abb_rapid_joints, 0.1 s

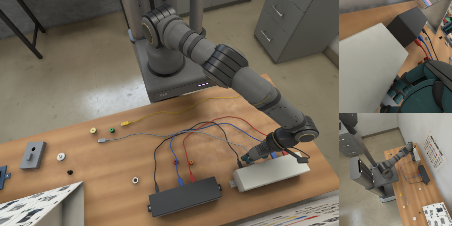R joints -20 79 33 61 118 -85 -25, 465 211 47, 0 0 -100, 0 -100 0, 12, tips 12 27 104, 17 51 106, 4 51 106. Torso joints 584. Base. Camera 586 -76 769, -49 5 -87, 25 97 -8
MoveAbsJ [-20.3,78.6,33.4,61.3,118.0,-84.6,-24.5], vmax, fine, tool0;
g_MoveTo 11.5;
Set_thumb [12.4,27.2,104.2];
Set_index [17.4,51.4,106.0];
Set_middle [3.9,51.3,105.6];
Set_torso [583.8];
Set_base [0.0,0.0,0.0];

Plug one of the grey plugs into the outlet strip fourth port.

MoveAbsJ [-20.4,79.2,33.4,60.0,118.2,-85.0,-24.9], vmax, fine, tool0;
g_MoveTo 0.0;
Set_thumb [16.4,48.3,96.2];
Set_index [17.4,35.4,100.0];
Set_middle [3.9,42.3,101.6];
Set_base [0.0,-0.1,0.0];
